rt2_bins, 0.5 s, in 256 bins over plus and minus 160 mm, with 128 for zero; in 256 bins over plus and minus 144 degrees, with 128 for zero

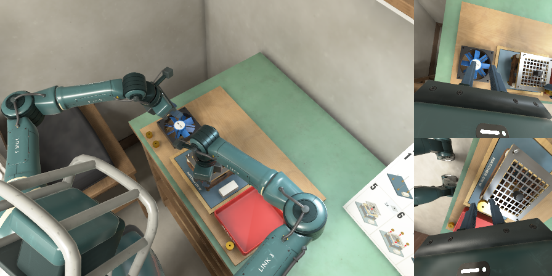R 426 -12 909, -1 -1 -100, 96 29 -1, 29. L 563 187 957, 44 -24 -87, -47 -88 0, 31. Base. Camera 39 -272 1854, 45 30 -84, 51 -86 -3

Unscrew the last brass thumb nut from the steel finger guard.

0 128 128 128 128 128 71 187 128 128 128 128 128 128 184 128 128 128
